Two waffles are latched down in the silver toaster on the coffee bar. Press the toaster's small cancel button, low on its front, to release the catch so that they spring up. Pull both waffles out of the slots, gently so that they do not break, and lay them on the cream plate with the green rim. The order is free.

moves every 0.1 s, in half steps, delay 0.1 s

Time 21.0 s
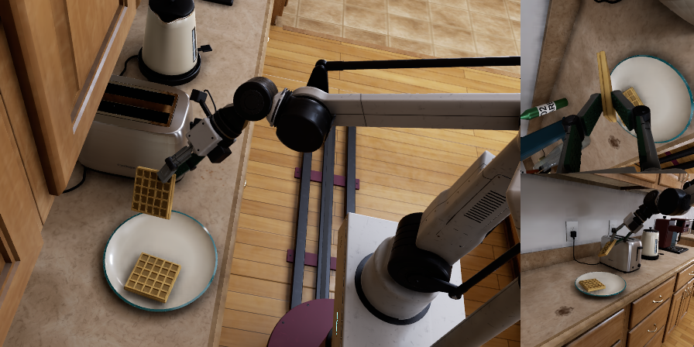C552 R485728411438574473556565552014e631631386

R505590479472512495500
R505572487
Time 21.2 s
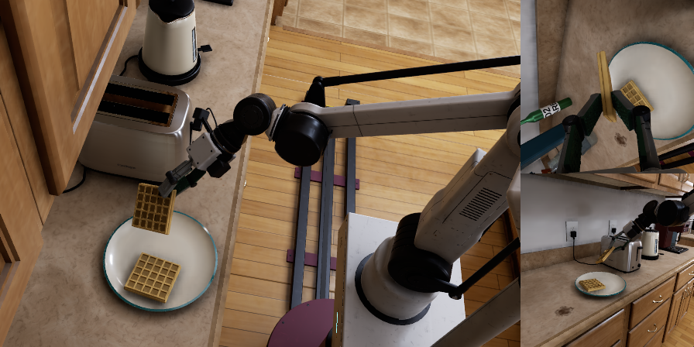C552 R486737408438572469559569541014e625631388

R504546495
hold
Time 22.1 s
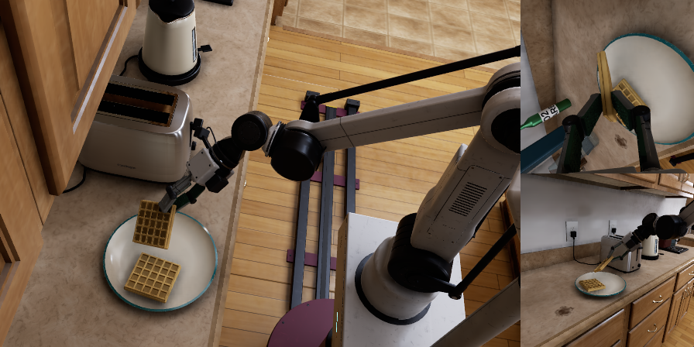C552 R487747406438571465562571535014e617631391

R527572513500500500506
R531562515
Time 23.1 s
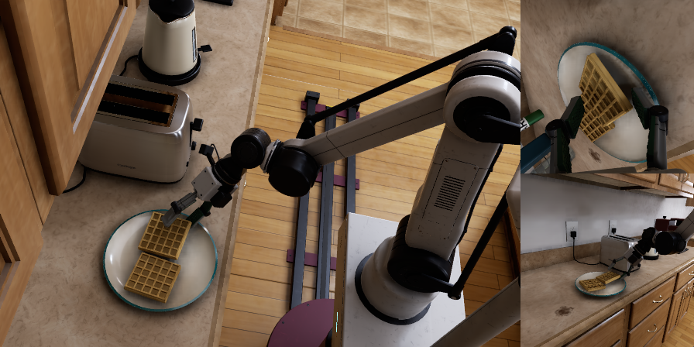C552 R493765409447579470569561539065e605633396

R542490521
R538494519
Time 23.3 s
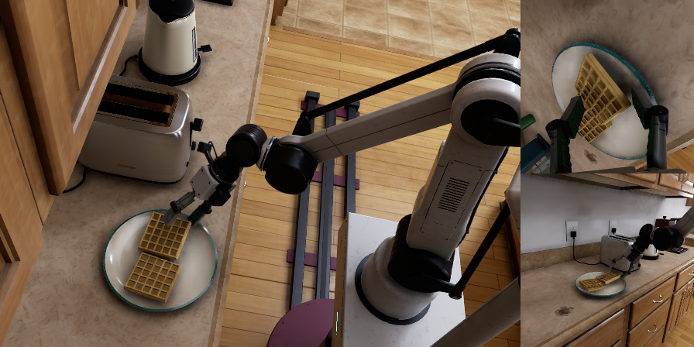C552 R494765410452584473573555541065e608632395

R523496512
hold
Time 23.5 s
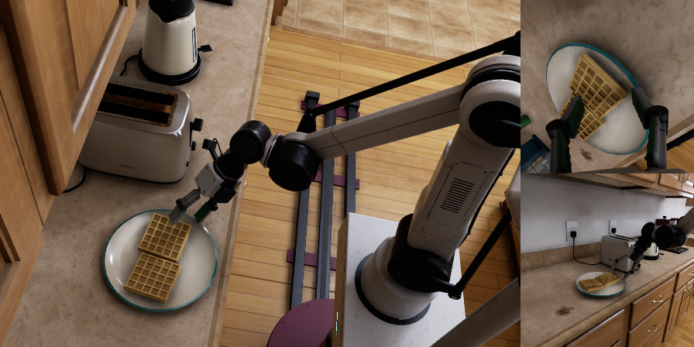C552 R498764412454585474574553541065e611632394

hold
hold
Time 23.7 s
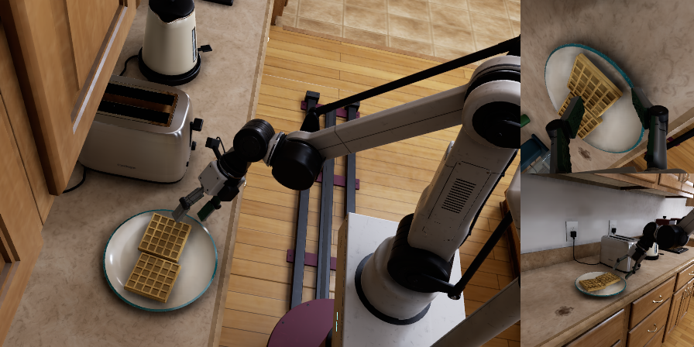C552 R499764412454585474574553541065e611632394

R507482504
R516462510500500500525
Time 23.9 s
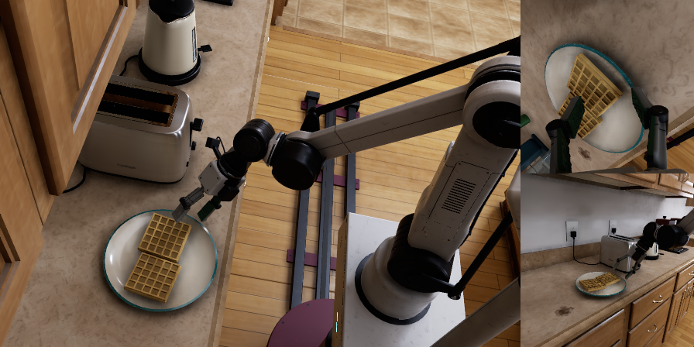C552 R499764412454585474574553541065e611632394

R532434517
R545416524
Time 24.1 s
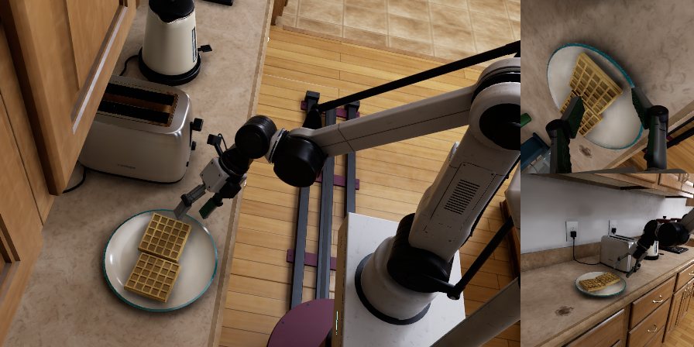C552 R500760413454585474574553541068e614631393

R560406533
R573402540
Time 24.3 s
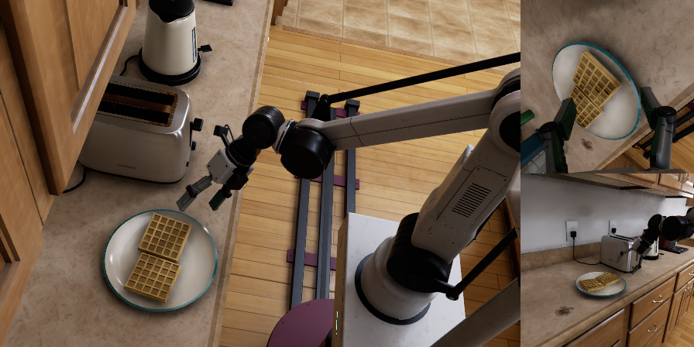C552 R503754415454585474574553542090e621631390

R579408542
R575416540
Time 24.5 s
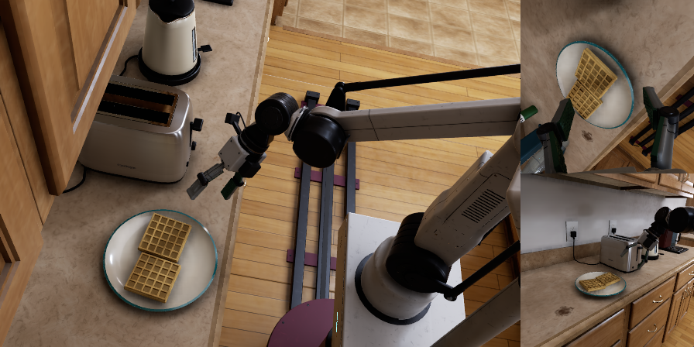C552 R509746419454585474574553541090e631631385

R564432535
R550448528
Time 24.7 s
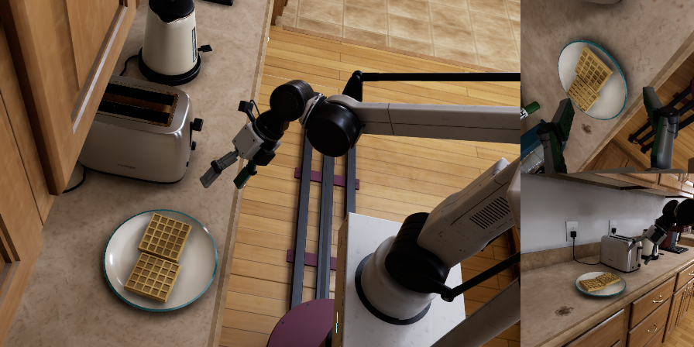C552 R515739422454585474574553541090e639632380

R530468517
hold
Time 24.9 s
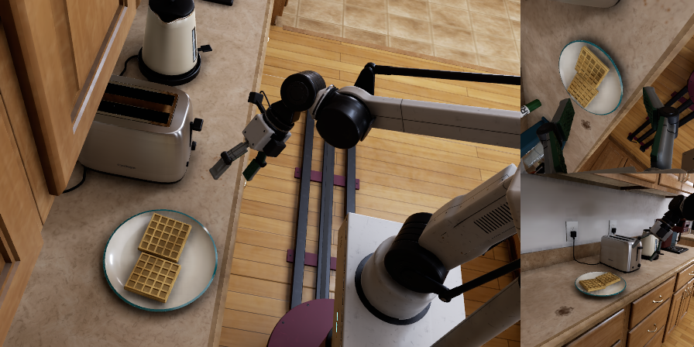C552 R519735424454585474574553541090e643633376

R505494504
R502498501
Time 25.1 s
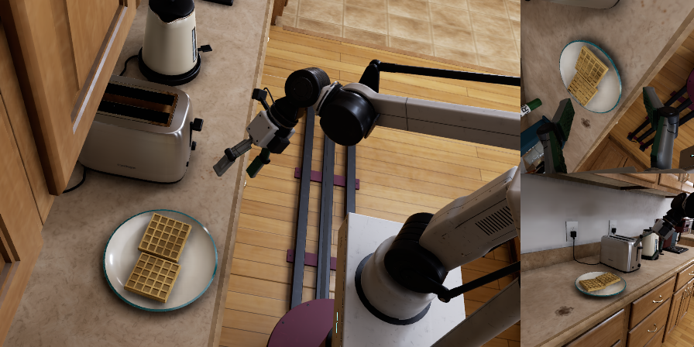C552 R520734424454585474574553541090e645634374

hold
hold
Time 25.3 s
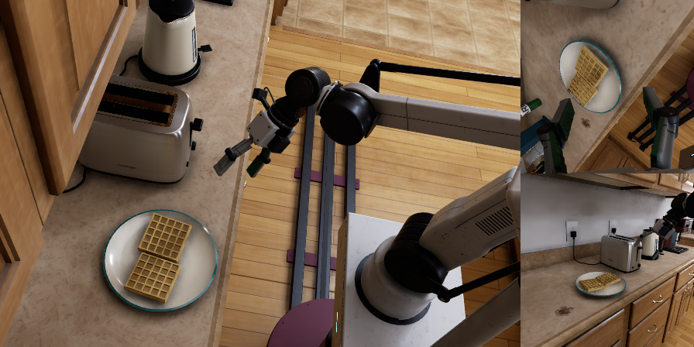C552 R521734425454585474574553541090e645634374

hold
hold
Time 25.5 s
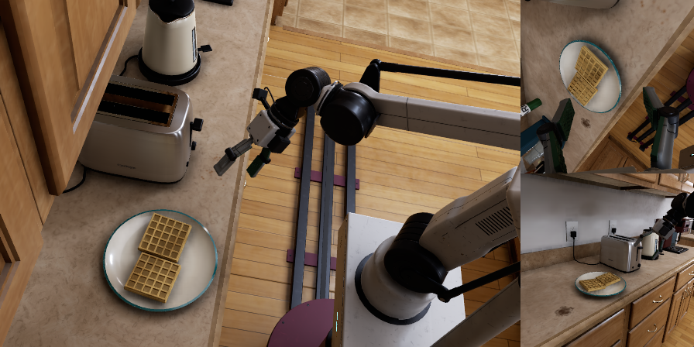C552 R521734425454585474574553541090e645634374

hold
hold
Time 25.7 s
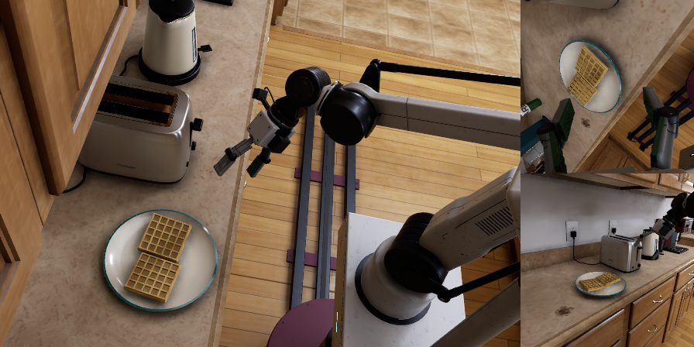C552 R521734425454585474574553541090e645634374

hold
hold
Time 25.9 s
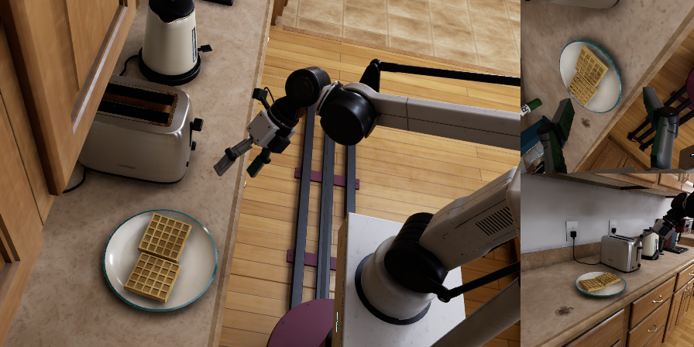C552 R521734425454585474574553541090e645634374

done
